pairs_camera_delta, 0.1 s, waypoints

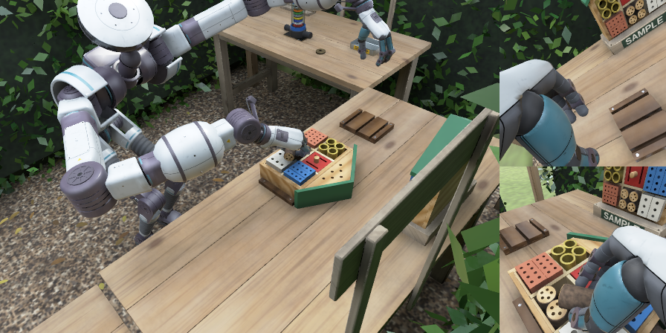R 137 -63 1260, 19 26 95, 97 11 -22, 29, tips 22 33 153, 30 82 154, 6 82 154. L 459 -409 1421, 8 73 68, -68 -46 57, 51, tips 21 -23 153, 30 -94 155, 6 -94 154. Camera 940, -7 -73 -68

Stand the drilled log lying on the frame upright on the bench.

R: position x=-10 y=-12 z=-24 rotation rx=+0.3 ry=-0.3 rz=-0.1 grip=-14 thumb thumb_x=+2 thumb_y=+21 thumb_z=-6 index index_x=-1 index_y=-13 index_z=-4 middle middle_x=+0 middle_y=-7 middle_z=-3 | L: position x=+0 y=+0 z=+0 thumb thumb_x=+0 thumb_y=+0 thumb_z=+0 index index_x=+0 index_y=+0 index_z=+0 middle middle_x=+0 middle_y=+0 middle_z=+0
